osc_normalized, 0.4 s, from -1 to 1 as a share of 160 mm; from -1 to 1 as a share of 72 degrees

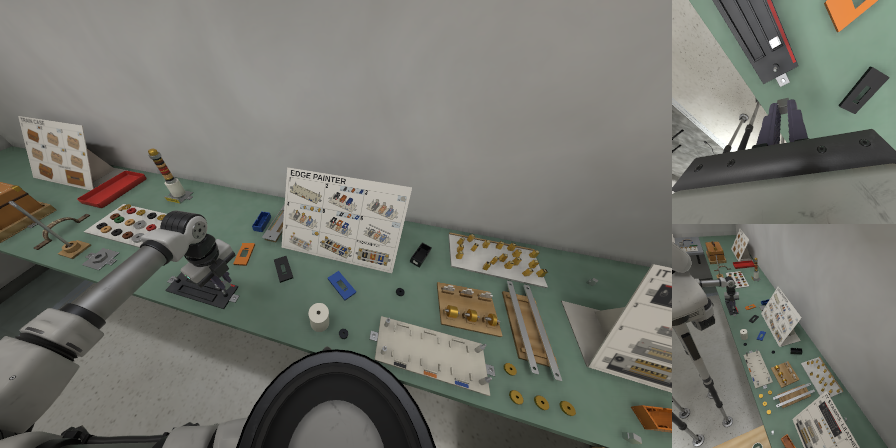R 575 317 116, 0 0 -100, 87 -49 1, 12. Base. Head 0 46. Camera 251 0 683, 70 0 -72, 0 -100 0

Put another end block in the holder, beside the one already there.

[0.027, 0.434, -0.242, -0.004, -0.001, 0.158, 1.00, 0.000, 0.000, 0.000, 0.000, 0.000]
